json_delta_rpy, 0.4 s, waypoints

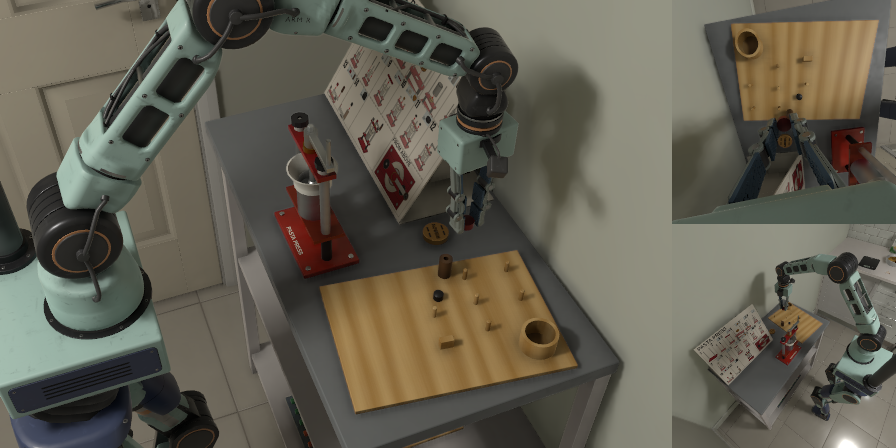R 587 -43 172, 1 -1 -100, -99 -12 -1, 23. Base. Camera 82 -848 1089, 24 66 -71, 94 -35 -1

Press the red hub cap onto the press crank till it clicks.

{"arm": {"position": {"x": -89.7, "y": 95.4, "z": 77.3}, "rotation": {"roll": 0.4, "pitch": 0.5, "yaw": 6.7}, "grip": 0.09}, "base": {"forward": -0.1, "left": 0.0, "turn_left": 0.0}}
